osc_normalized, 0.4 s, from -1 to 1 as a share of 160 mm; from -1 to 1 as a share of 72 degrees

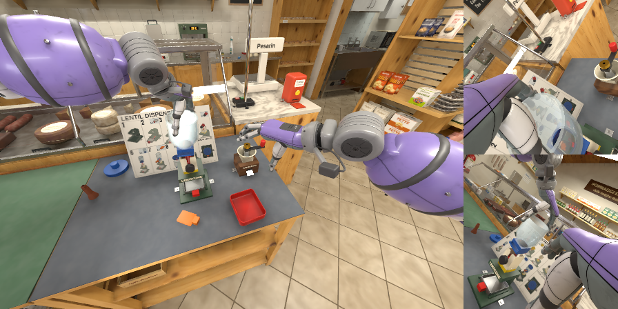R 459 -67 317, 28 38 -88, 53 70 47, 96, tips 15 -12 123, 21 106 124, 4 106 125, -13 107 122. L 580 153 344, 7 14 -99, -98 22 -3, 96, tips 15 12 122, 21 -107 124, 4 -99 126, -12 -96 122. Base. Head 0 41. Camera 135 0 595, 75 0 -66, 0 -100 0

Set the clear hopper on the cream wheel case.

[0.000, 0.000, 0.000, 0.000, 0.000, 0.000, -1.00, 0.000, 0.000, 0.000, 0.000, 0.000, 0.000, 0.000, 0.000, 0.000, 0.000, 0.000, 0.000, 0.009, -0.005, -0.029, 0.013, -0.014, 0.001, -0.77, 0.000, 0.000, 0.000, 0.000, 0.000, 0.000, 0.000, 0.000, 0.000, 0.000, 0.000, 0.000, 0.000, 0.000, 0.000, 0.000, 0.000]
